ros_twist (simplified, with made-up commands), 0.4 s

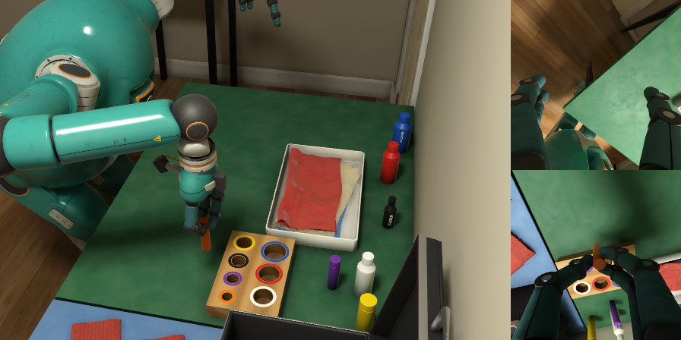R 428 -430 123, -1 7 -100, 17 98 6, 3, tips 0 -10 145, 12 12 146, -12 8 146. L 381 307 203, 8 0 -100, 71 -71 6, 126, tips 0 75 145, 12 -74 146, -12 -74 146. Base. Camera 677 -1164 847, -16 77 -62, 98 21 0

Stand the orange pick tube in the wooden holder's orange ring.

right_twist: {linear: {x: 0.096, y: -0.127, z: 0.003}, angular: {x: 0.02, y: -0.01, z: 0.00}}
right_gripper: {position: 0.000}
right_thumb: {thumb_x: 0.000, thumb_y: -0.006, thumb_z: 0.003}
right_index: {index_x: 0.000, index_y: 0.004, index_z: 0.002}
right_middle: {middle_x: 0.000, middle_y: 0.005, middle_z: 0.001}
left_twist: {linear: {x: 0.000, y: 0.000, z: 0.000}, angular: {x: 0.00, y: 0.00, z: 0.00}}
left_gripper: {position: 0.126}
left_thumb: {thumb_x: 0.000, thumb_y: 0.000, thumb_z: 0.000}
left_index: {index_x: 0.000, index_y: 0.000, index_z: 0.000}
left_middle: {middle_x: 0.000, middle_y: 0.000, middle_z: 0.000}
cmd_vel: {linear: {x: 0.000, y: 0.000}, angular: {z: 0.000}}
